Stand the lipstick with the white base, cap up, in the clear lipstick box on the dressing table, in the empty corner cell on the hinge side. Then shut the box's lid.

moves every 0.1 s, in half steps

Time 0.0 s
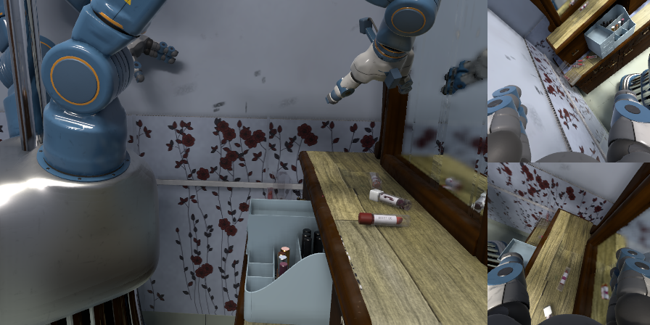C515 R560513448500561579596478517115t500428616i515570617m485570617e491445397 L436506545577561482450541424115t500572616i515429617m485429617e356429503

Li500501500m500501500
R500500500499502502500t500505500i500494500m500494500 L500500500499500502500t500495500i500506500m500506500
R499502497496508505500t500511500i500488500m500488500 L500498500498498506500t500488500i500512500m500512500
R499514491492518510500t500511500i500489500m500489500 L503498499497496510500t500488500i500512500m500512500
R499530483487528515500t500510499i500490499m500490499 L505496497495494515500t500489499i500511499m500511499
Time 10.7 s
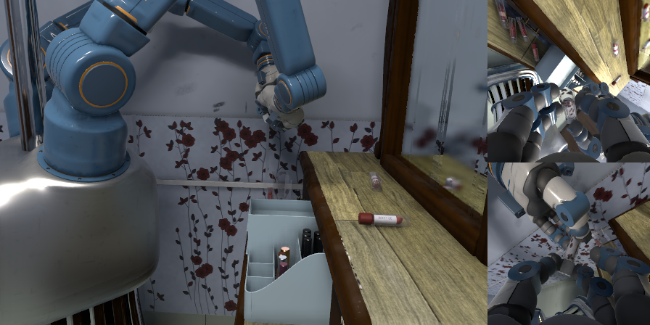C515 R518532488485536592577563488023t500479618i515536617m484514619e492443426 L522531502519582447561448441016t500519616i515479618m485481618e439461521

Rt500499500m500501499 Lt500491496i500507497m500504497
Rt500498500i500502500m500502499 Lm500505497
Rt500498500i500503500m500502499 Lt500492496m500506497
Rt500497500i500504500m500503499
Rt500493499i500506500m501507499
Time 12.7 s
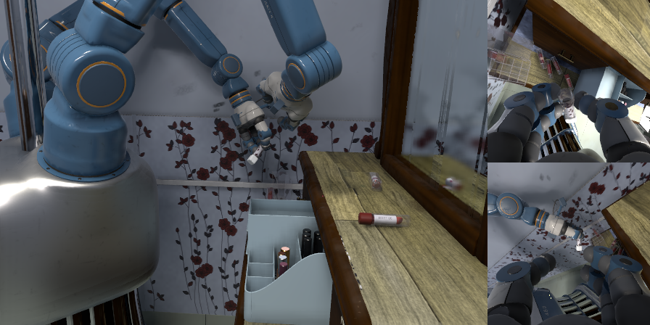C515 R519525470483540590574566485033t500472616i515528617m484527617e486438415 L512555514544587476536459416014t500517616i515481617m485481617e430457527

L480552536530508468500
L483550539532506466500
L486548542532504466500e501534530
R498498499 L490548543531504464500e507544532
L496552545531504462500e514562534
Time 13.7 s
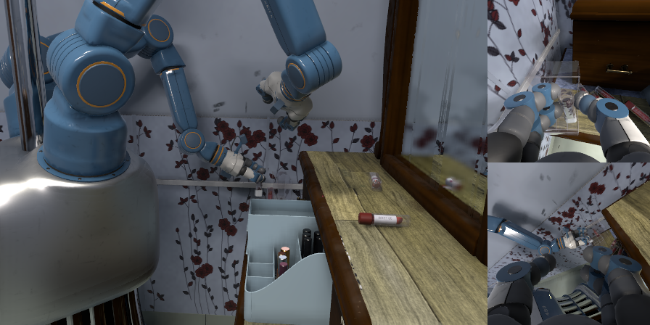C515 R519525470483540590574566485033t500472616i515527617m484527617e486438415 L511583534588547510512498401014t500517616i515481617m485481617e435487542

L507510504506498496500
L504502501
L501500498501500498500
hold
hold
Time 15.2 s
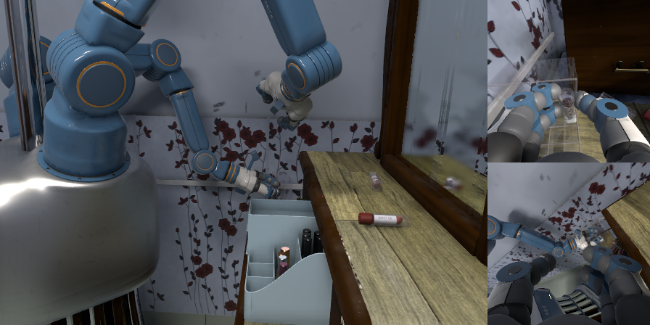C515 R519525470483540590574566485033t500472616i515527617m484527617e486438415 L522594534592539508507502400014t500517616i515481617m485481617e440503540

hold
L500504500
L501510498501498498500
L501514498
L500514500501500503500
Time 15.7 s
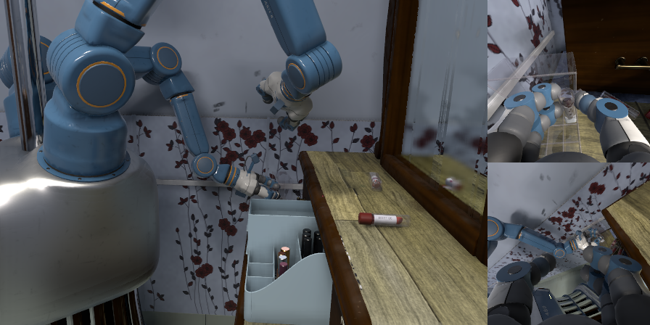C515 R519525470483540590574566485033t500472616i515527617m484527617e486438415 L522596533592538508508502400014t500517616i515481617m485481617e441505540

L500518500503500505500
L500522500503500505500
L500520500501500504500
L500518500501500503500
L500514500501500503500
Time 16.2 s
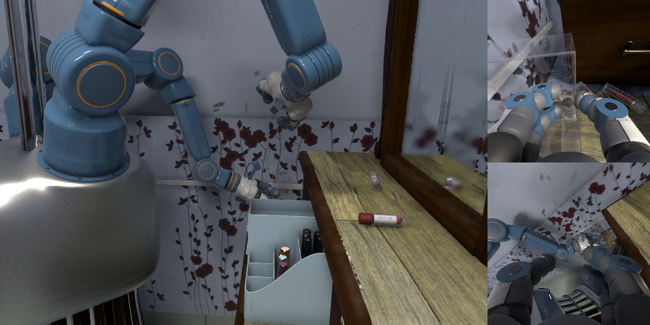C515 R519525470483540590574566485033t500472616i515527617m484527617e486438415 L522602533590542509508504400014t500517616i515481617m485481617e442508539

L500510500
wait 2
Lt500495497i499504498m499505497
Lt500498499i500501499m500502499
Lt500501500i500499500m500499500
Lt500501500i500499500m500499500
Lt500502500i500498500m500498500
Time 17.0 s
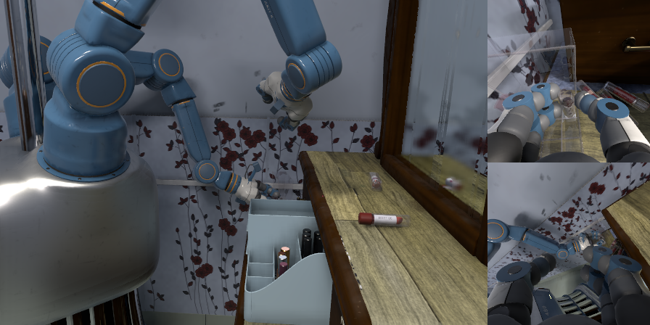C515 R519525470483540590574566485033t500472616i515527617m484527617e486438415 L522602534590542509508504400017t500519616i516479617m485480617e442509538

Lt500503500i500498500m500498500
Lt500508500i500494500m500494500
Lt500508499i500494500m500494500
Li499496500m500496500
Li499499500
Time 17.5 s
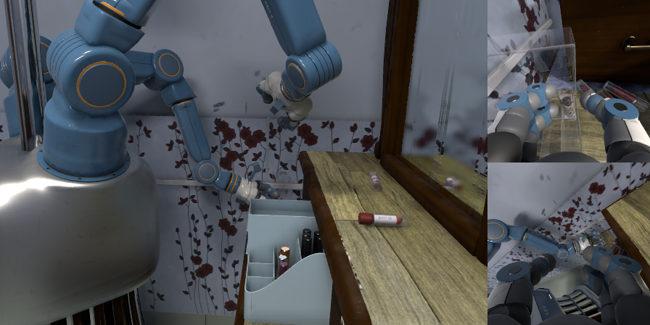C515 R519525470483540590574566485033t500472616i515527617m484527617e486438415 L522602534590542509508504400030t500526616i515474617m485474617e442509538

L498498499t500501500
L492492499e503492499
L482486498e499480502
L473476498
L469466498499500502500
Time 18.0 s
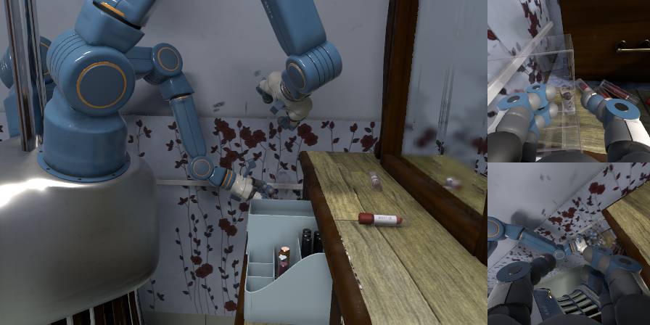C515 R519525470483540590574566485033t500472616i515527617m484527617e486438415 L519600533590542509508504400030t500527616i515475617m485474617e441505539

L470446507498504512500
L474428515494508523500
L484418524493510529500
L495422528493512527500
L500452519496508518500
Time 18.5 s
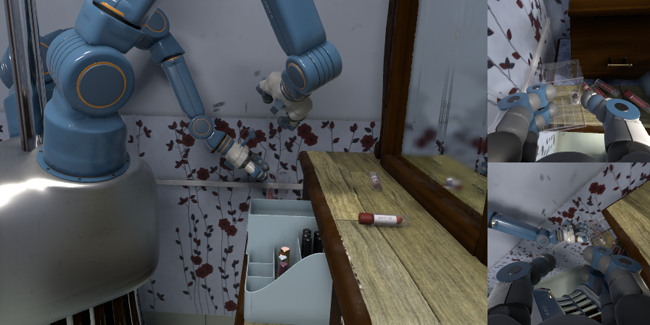C515 R519525470483540590574566485033t500472616i515527617m484527617e486438415 L513580538580560500500500400030t500527616i515475617m485474617e433481542

hold
hold
hold
L528486503500500506500t500497500i500502500m499503500
L556474508499500515500t500495500i500504500m499505500
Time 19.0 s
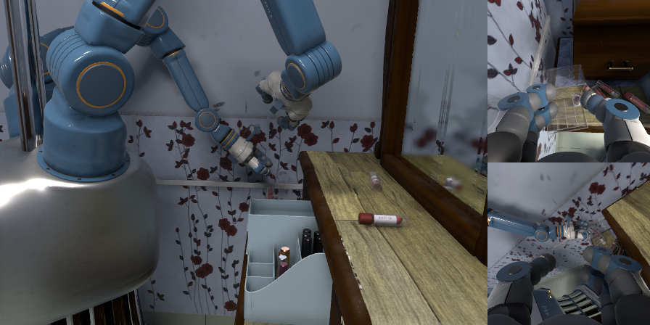C515 R519525470483540590574566485033t500472616i515527617m484527617e486438415 L515578539578563499499500400030t500527616i515475617m485474617e432478541

L573478513499500515500
L578490519501500511500t500495500i500504500m500505500
L575500522t500495500i500505500m500505500
L569506520m500505500
L554516516t500498500m500502500
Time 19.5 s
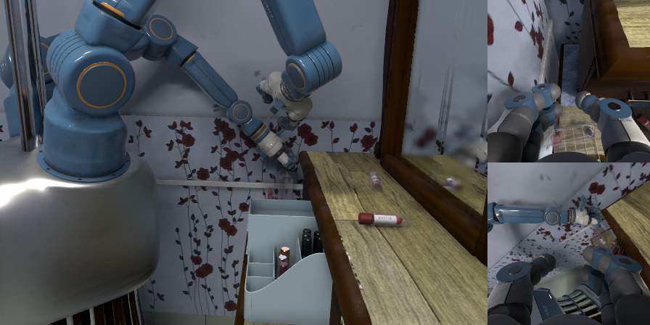C515 R519525470483540590574566485033t500472616i515527617m484527617e486438415 L537577544572569499499500400016t500519616i515481617m485481618e438488539

L537524510t500497499i500502499m500503499
L520526504t500499500i500502500m500502500
L504520501t500498499i500501499m500502499
L485508499t500496498i500503499m500504498
L470500496t500500501i500501500m500501500
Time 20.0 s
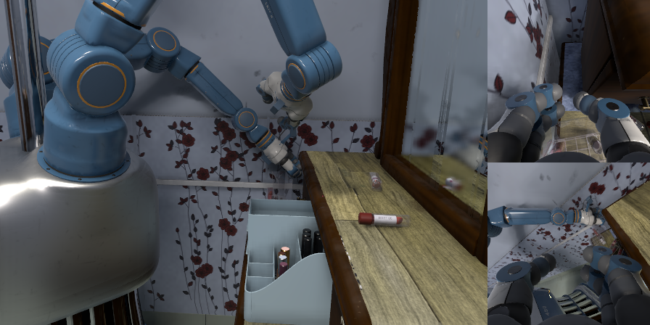C515 R519525470483540590574566485033t500472616i515527617m484527617e486438415 L540582545572569499499500400011t500517615i515483617m485484617e440496539

L460494493t500501501
L454494491499500502500m499499501
L448498491500500506500
L446502491499500510500
L442508483500500519500
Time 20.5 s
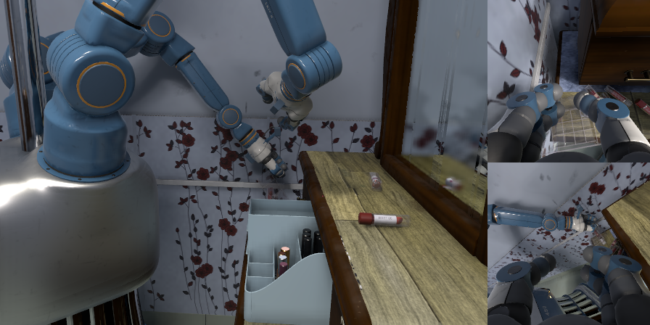C515 R519525470483540590574566485033t500472616i515527617m484527617e486438415 L525581543568573499499500400012t500518616i515483617m485484617e437485540

L442514477500500525500
L452522472500500527500
L463528471500500525500
L475528475500500519500
L485522482501500511500
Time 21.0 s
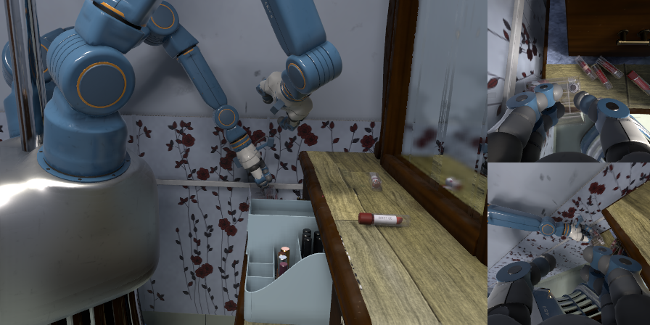C515 R519525470483540590574566485033t500472616i515527617m484527617e486438415 L515587536552585499499500400012t500518616i515483617m485484617e441478532

L494516492501500504500
L498510499
L500506500
hold
hold
L503514499m499498501
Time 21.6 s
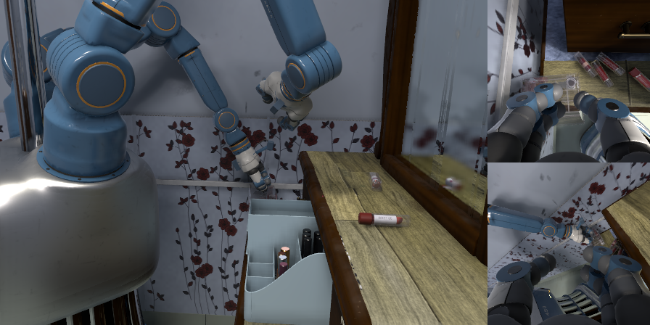C515 R519525470483540590574566485033t500472616i515527617m484527617e486438415 L514590536550586500500500400012t500518616i515483617m485485617e443479531

L504526499
L503532499m498496502
L501534496m497494504
L499534496m495492505
L499536497m494491506
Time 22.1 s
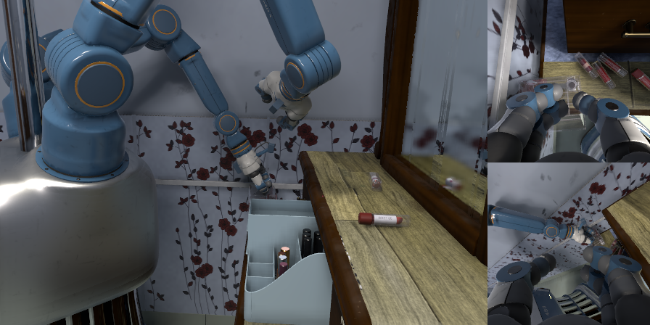C515 R518525469483540590574566485033t500472616i515527617m484527617e486438415 L515592536551586500499500400008t500516615i515483617m491489613e443482531

L498536499m492490506
L498532499t500502501m492492505
L496514499t500499500i500503499m493495504
L492496499t500496498i500505497m493498502
L492492499
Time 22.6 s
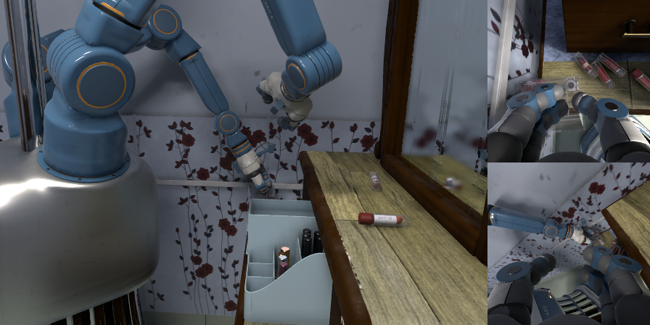C515 R519525470483540590574566485033t500472616i515527617m484527617e486438415 L515591535551586499499500400006t500515614i515484617m491489613e443481531

Lt500503502i500499501m498495503
Lm497495504
Lm497494504
Lm496493504
L500502500m495492505
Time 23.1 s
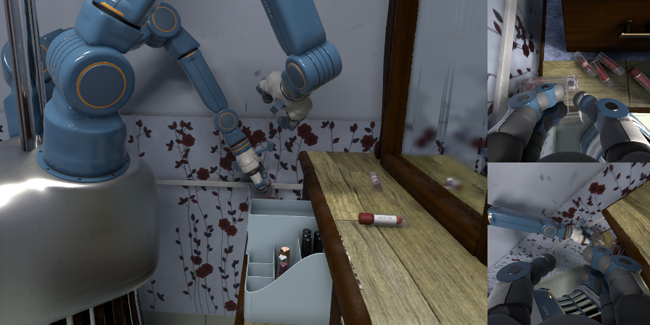C515 R519525470483540590574566485033t500472616i515527617m484527617e486438415 L514590535550586500499500400009t500517616i515484617m487487615e443480531

L500504500m495491505
L502514501m495490505
L501528503
L502536501m495488506
L501540496
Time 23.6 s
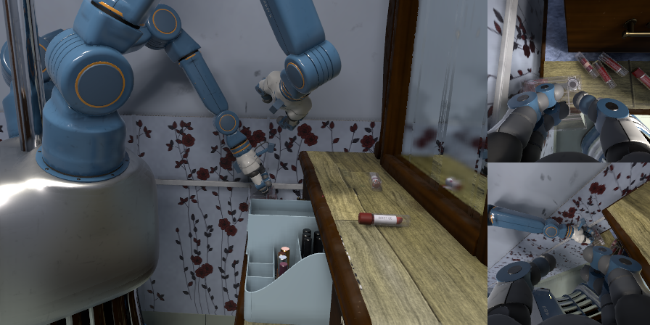C515 R518525469483540590574566485033t500472616i515527617m484527617e486438415 L515591536551586500499501400007t500517615i515484617m489490613e443481531

L499542496m494485508
L499544496t500502501m493484509
L503504503500500500500m491482509
Lm490480510
Lm489479509
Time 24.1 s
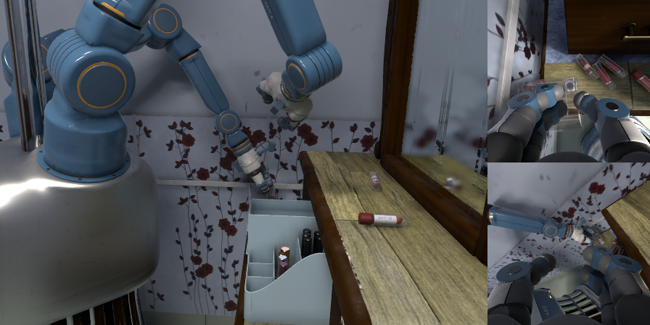C515 R519525469483540590574566485033t500472616i515527617m484527617e486438415 L516590536551586500499501400010t500518616i515484617m489487615e443481531

Lm489479508
hold
Lm488479507
L497512501m488478507
L497510501m487477507
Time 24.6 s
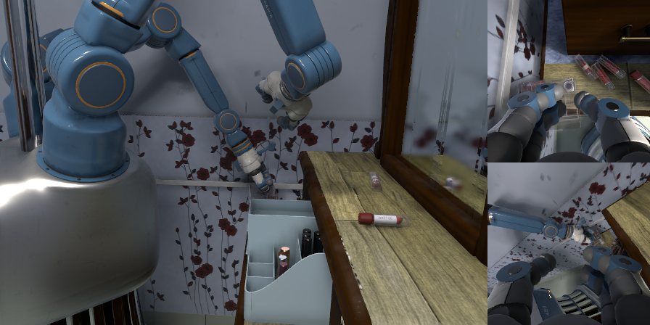C515 R518525469483540590574566485033t500472616i515527617m484527617e486438415 L516590535552586500499501400011t500518616i515484617m487485617e443480530

L497510503m487477506
L497510503m487478505
L495510503m487480504
L496510501m487482504
L496510501m488485503
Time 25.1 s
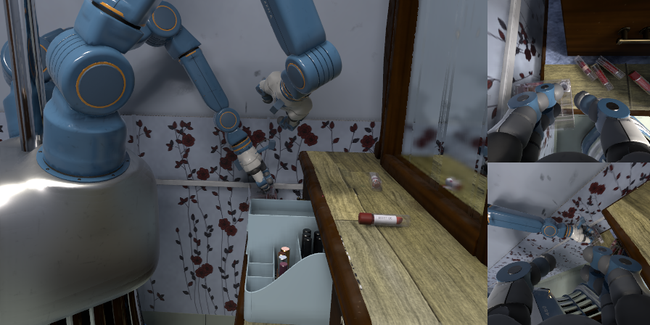C515 R518525469483540590574566485033t500472616i515527617m484527617e486438415 L516589535552586501499501400015t500518616i515484617m484477620e443479530

L495508503m488487503
L497508503m489489502
Lm490492501
L495508503t500502500i500497501m491491501
L491504508499502502500t500508499i500491500m492486499
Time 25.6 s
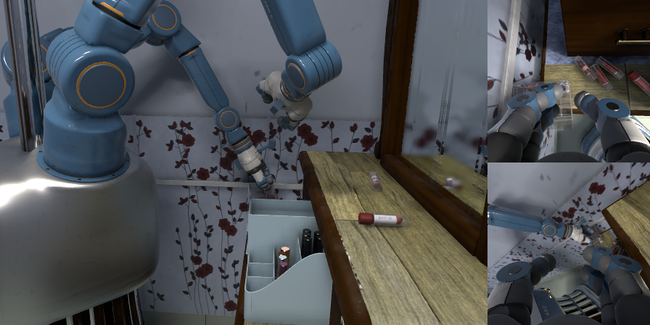C515 R519525469483540590574566485033t500472616i515527617m484527617e486438415 L516588535552586501499501400018t500519616i515483617m482475621e443479530

L489498513503504503500i500491500m493485498
L484496524510510503500t500507500m493487498
L479496533514516502500m498492498
L476500536514518502500m504505498
L476506534514516502500m507510499
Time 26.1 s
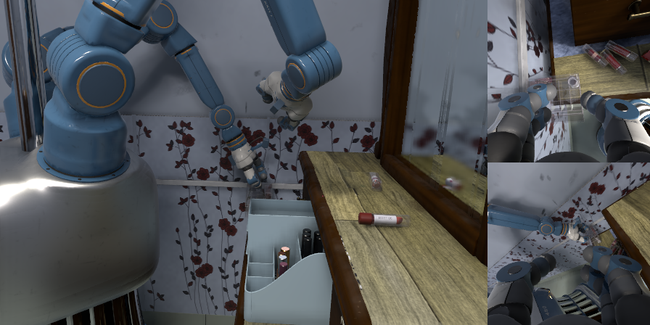C515 R519525470483540590574566485033t500472616i515527617m484527617e486438415 L511588542549587503488510401035t500527616i515476617m476464618e440477533

L483514526512512502500m506511499
L491516514508506501500m506507499
L496518507
L497520501m503502500
L500520500499500502500
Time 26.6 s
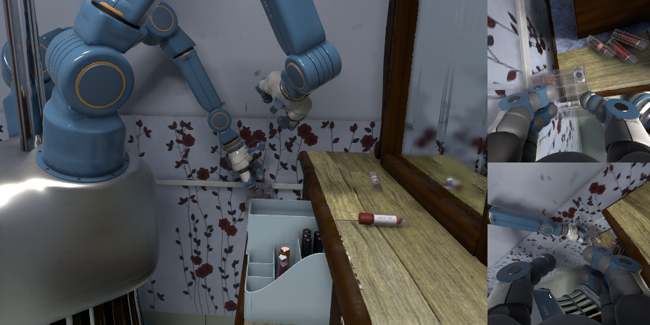C515 R518525469483540590574566485033t500472616i515527617m484527617e486438415 L509590545550587505482516403029t500526615i515475617m484473617e440479534

L504518499
L511516497m500501500
L518516491502500501500t500503502
L521516486t500505502
L522514484t500506503
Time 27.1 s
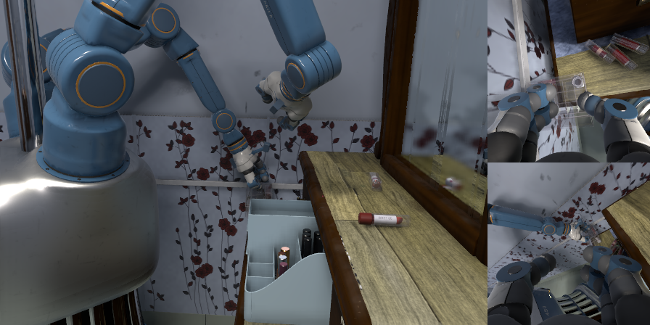C515 R518525469483540590574566485033t500472616i515527617m484527617e486438415 L513591544549587505482516403025t500523614i515475617m486475617e442480532

L514514488t500507503m498500500
Lt500508504m498500501
Lt500509504
Lt500510504
Lt500511504
L504516495t500512504
L506516496m498499500
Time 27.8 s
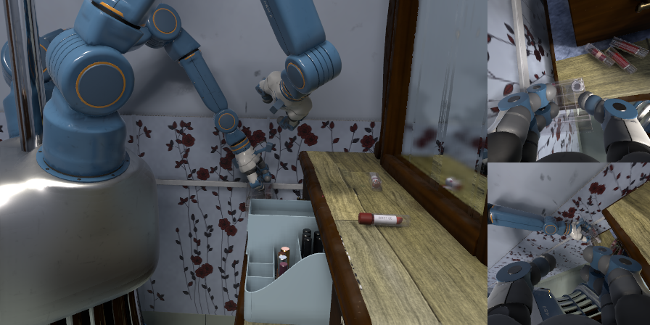C515 R518525469483540590574566485033t500472616i515527617m484527617e486438415 L514590543549587506482517403026t500524615i515475617m485476617e443481531

L508516494t500513504m498498501
L513516494
L513516494t500513504
L510518495m500498500
L506514496t500498499
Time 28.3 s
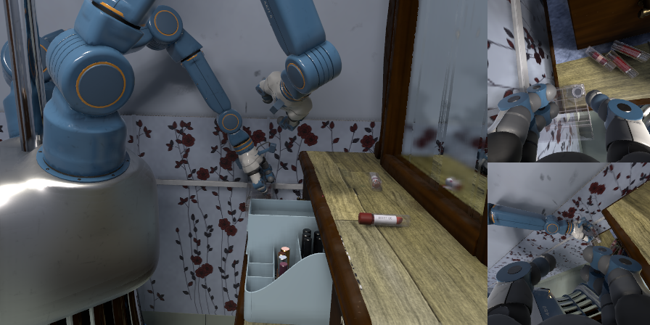C515 R518525469483540590574566485033t500472616i515527617m484527617e486438415 L516591543549587506482517403036t500534618i515475617m485475617e444482530

Lt500492497
Lm497497502
hold
L499508496t500497499m498497502
L500500494t500495498i500503499m499500500
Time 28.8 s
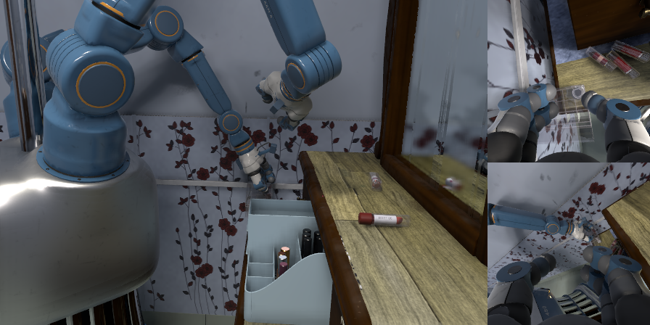C515 R518525469483540590574566485033t500472616i515527617m484527617e486438415 L517591543549587506482517403030t500528616i515475617m486475616e445482529

L496490492496498499500t500499500i500499500m499499501
L470486496494492494500m498500501
L441486502492486487500m499500501
L423500511489480482500
L417516515486476479500e467496538
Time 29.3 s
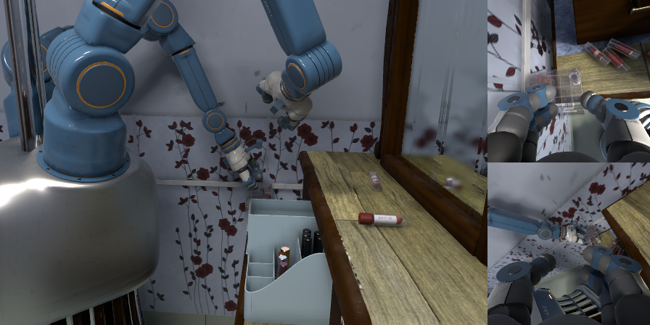C515 R519525469483540590574566485033t500472616i515527617m484527617e486438415 L506589543556583507493513401030t500527616i515474617m484474618e440476532

L427540518485474476500
L442564517487474477500
L468582513487478481500
L493584508490484484500
L511566504495490490500
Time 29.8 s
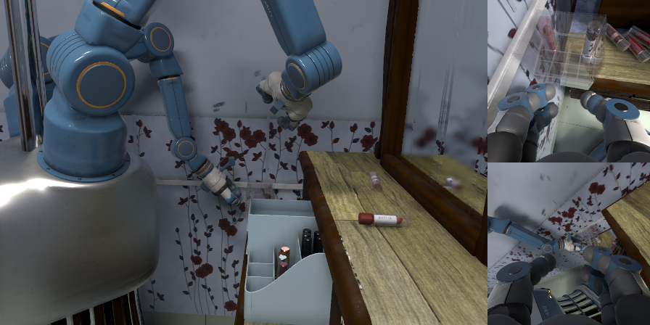C515 R519525470483540590574566485033t500472616i515527617m484527617e486438415 L493607547569572511516499401030t500527616i515474617m484474618e435494544

L521542501
L525520500
L524508497
L527500494
L530500493
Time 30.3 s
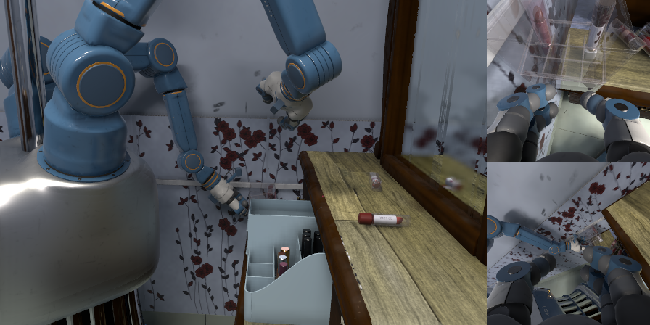C515 R519525470483540590574566485033t500472616i515527617m484527617e486438415 L499613547570570511517498402030t500527616i515474617m484474618e438501543

L529500495i501500500
L525498495
L514498496
hold
hold
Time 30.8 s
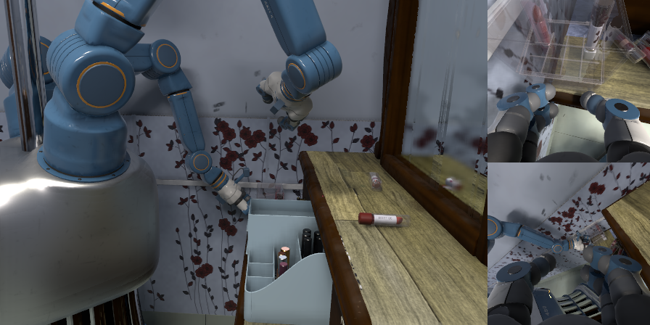C515 R519525470483540590574566485033t500472616i515527617m484527617e486438415 L505613545570571511517498402030t500527616i515474617m484474618e440502541

L496490499t500503500i500497500m500497500e504488495
L494474498t500508500i500492500m500492500
L490452497501500503500t500508500
L489432494500500506500
L497416489497502516500i500497500
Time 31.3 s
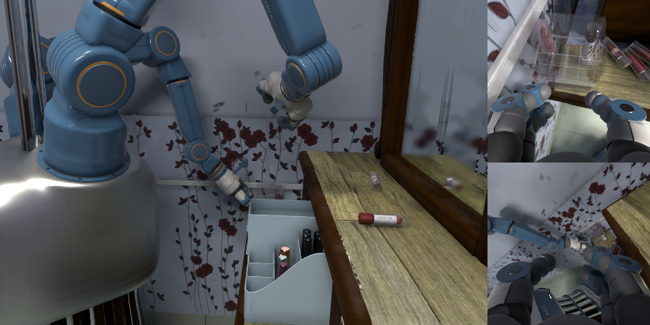C515 R519525470483540590574566485033t500472616i515527617m484527617e486438415 L503603545568572512518499402043t500534616i515468617m484468618e439491539

L509412486496502526500
L520426485496502532500
L526446485495502534500
L532462487495502534500
L535474488496502532500
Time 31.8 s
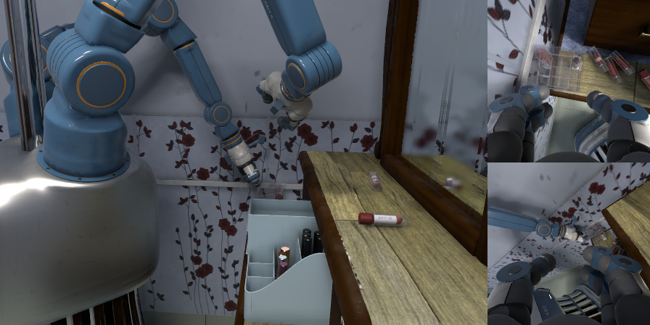C515 R519525470483540590574566485033t500472616i515527617m484527617e486438415 L509586541545589507516499401046t500535616i515467617m484466618e442473527

L539490490496502532500
L540504488496502530500
L532516492499502523500
L525524495499500515500
L515520499499500508500
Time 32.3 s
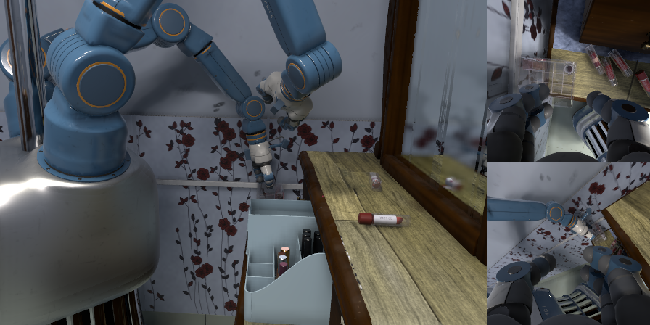C515 R519525470483540590574566485033t500472616i515527617m484527617e486438415 L518586539524597504514500401046t500535616i515467617m484466618e451482520

L506512500
L500510500
L501512498
hold
L498504499
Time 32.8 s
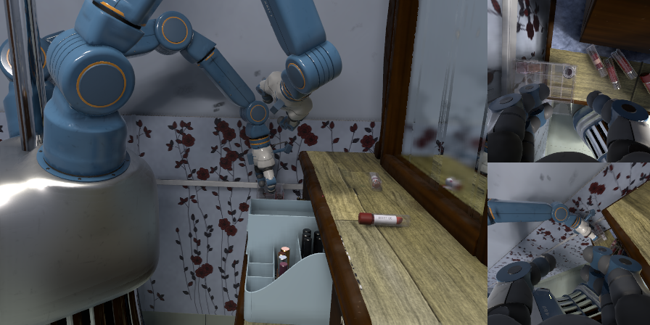C515 R519525470483540590574566485033t500472616i515527617m484527617e486438415 L519590539522598504514501401046t500535616i515467617m484467617e452486519

L498504499m501500500
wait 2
L501512498
L501522498
L499528497m501499501
L497530497
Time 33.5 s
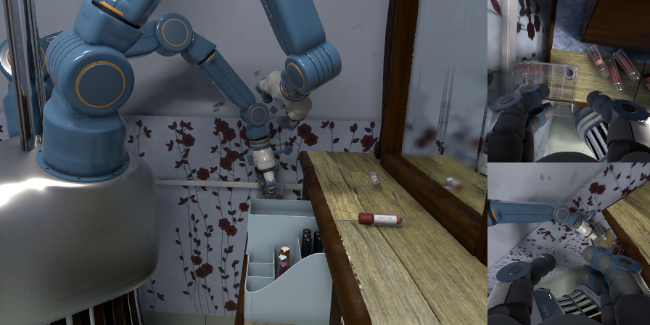C515 R518525469483540590574566485033t500472616i515527617m484527617e486438415 L520591539522597505514502401045t500535616i515467617m486469615e453487519

L497532495m499496504
L496532492m498494505
L496530492m498493506
Lm497492506
Lm497491506
Lm497489506
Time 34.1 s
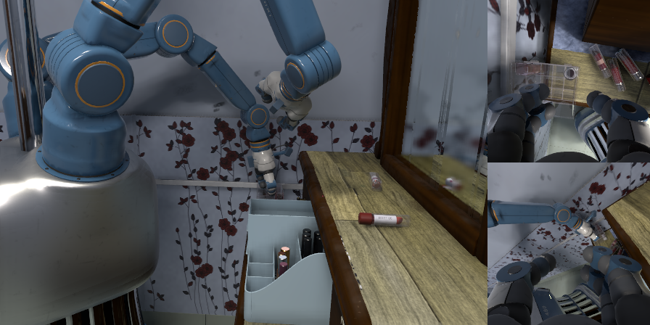C515 R518525469483540590574566485033t500472616i515527617m484527617e486438415 L520592539522597506514503401044t500535616i515467617m486471614e453488518

Lm496488507
L496518494m496487507
L495508496m496487507
L496498499m496486505
L495488503
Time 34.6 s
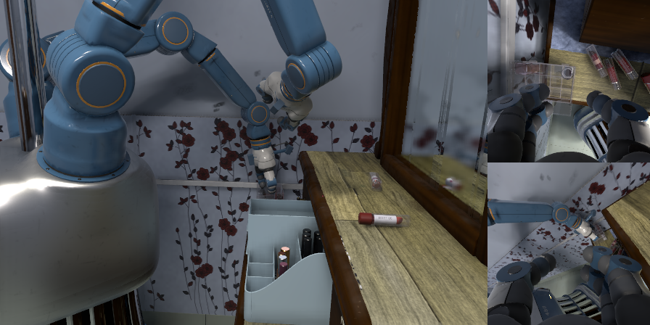C515 R519525470483540590574566485033t500472616i515527617m484527617e486438415 L520590538521598505514502401047t500535616i515467617m484464621e453486518

L497476503m497488501
L499466502m500499499
L498476499m502507497e488482511
L498490499m502509497e492494510
Lm502507497e499500504
